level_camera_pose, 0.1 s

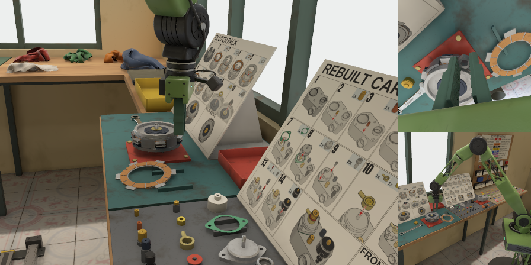R -35 282 786, 0 100 0, -9 0 -100, 16. Base. Camera 1154, 1 33 94, 100 -4 0
R491570446500600500491500400016 B500500500

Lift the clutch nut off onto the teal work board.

R497574442500600500460500408000
